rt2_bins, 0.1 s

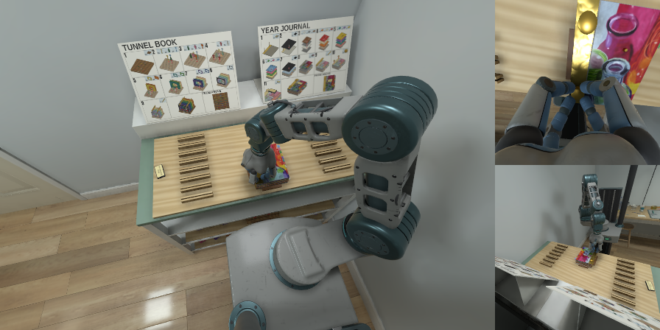R 363 49 83, 0 -1 -100, -56 -83 0, 20, tips 0 -19 157, 20 0 157, 0 20 157, -19 0 158. Base. Head -10 58. Camera 8 151 738, 52 -9 -85, -17 -99 0

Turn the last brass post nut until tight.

0 128 128 128 128 128 151 225 128 126 129 131 128 129 128 131 129 124 128 129 128 128 128 128 128
